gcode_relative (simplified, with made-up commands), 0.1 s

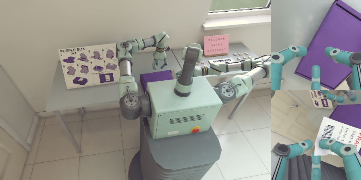R 374 -146 979, 20 95 -24, 12 -27 -95, 16, tips 0 -15 147, 13 8 146, -14 9 147. L 539 -54 943, 8 0 -100, -47 -88 -4, 40, tips 0 27 146, 24 -14 146, -25 -14 147. Base. Camera -428 261 1724, 69 -10 -72, -16 -99 -2

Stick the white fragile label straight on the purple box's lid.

T1 G91 G1 X8.3 Y4.7 Z-1.2 A-1.7 B-2.3 C1.6 S15.6
T2 G91 G1 X3.8 Y4.6 Z7.1 A-0.2 B0.3 C0.3 S40.4
